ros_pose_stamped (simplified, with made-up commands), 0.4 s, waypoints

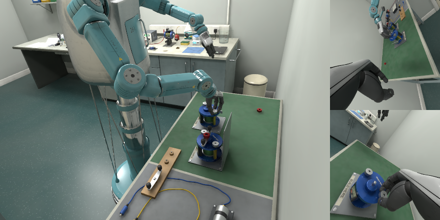R 476 -138 98, 0 0 -100, 61 79 0, 14, tips 13 33 124, 24 61 125, 6 64 125. L 459 298 210, 31 14 -94, -42 91 0, 11, tips 16 -28 124, 16 -65 125, 6 -43 74. Base. Camera 459 -999 656, -20 82 -53, 98 18 -9
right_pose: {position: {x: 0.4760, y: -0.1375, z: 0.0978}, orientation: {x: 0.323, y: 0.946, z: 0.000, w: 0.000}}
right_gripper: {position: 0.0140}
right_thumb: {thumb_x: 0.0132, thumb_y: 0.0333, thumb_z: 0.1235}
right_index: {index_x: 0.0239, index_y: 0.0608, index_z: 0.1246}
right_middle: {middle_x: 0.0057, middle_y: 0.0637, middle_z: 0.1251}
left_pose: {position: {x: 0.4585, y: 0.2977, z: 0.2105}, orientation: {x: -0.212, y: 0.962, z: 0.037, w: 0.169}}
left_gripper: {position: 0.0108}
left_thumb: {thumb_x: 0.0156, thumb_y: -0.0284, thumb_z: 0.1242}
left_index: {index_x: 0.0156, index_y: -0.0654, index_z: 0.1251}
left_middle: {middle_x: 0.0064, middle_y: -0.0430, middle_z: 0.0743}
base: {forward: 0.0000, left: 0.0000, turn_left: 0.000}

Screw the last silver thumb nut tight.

right_pose: {position: {x: 0.4775, y: -0.1395, z: 0.0981}, orientation: {x: 0.328, y: 0.945, z: -0.001, w: 0.001}}
right_gripper: {position: 0.0000}
right_thumb: {thumb_x: 0.0213, thumb_y: 0.0694, thumb_z: 0.1045}
right_index: {index_x: 0.0204, index_y: 0.0433, index_z: 0.1176}
right_middle: {middle_x: 0.0046, middle_y: 0.0417, middle_z: 0.1142}
left_pose: {position: {x: 0.4592, y: 0.2976, z: 0.2108}, orientation: {x: -0.212, y: 0.962, z: 0.038, w: 0.169}}
left_thumb: {thumb_x: 0.0155, thumb_y: -0.0279, thumb_z: 0.1242}
left_index: {index_x: 0.0153, index_y: -0.0646, index_z: 0.1251}
left_middle: {middle_x: 0.0063, middle_y: -0.0429, middle_z: 0.0737}
base: {forward: -0.0001, left: -0.0004, turn_left: 0.000}
